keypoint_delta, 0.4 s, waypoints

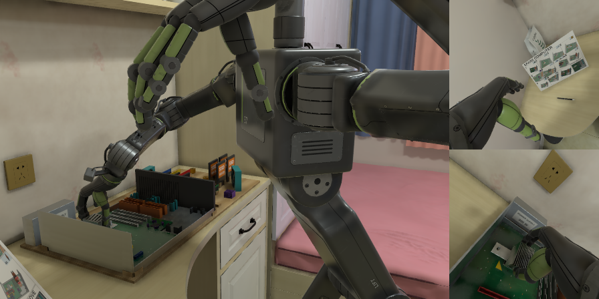R -363 456 1005, -1 100 -1, -89 -1 46, 51, tips 14 13 124, 24 79 125, 6 79 125, -10 43 56, -22 42 51. L -18 57 372, -1 100 2, 97 0 24, 96, tips 15 12 123, 21 -106 124, 4 -106 125, -13 -107 122, -28 -104 102. Base. Camera 531, 0 25 97, 100 1 0

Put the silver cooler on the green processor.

R500502500518499492485499508t500491500i500510500m500510500r500498504l501498503 L500500500 B500500500
